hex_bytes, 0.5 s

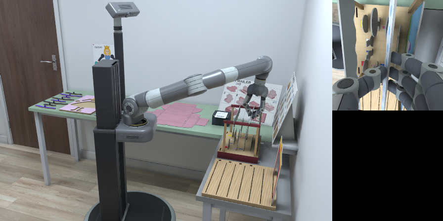R 491 621 1644, -11 99 4, 95 11 -30, 0, tips 0 -12 176, 30 10 178, 0 9 178, -30 7 178. Base. Camera 858, 0 35 94, 100 0 0

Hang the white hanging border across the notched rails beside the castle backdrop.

7FD7EF84E5877E87FAFFF800800800800800800800800800800800800800800800
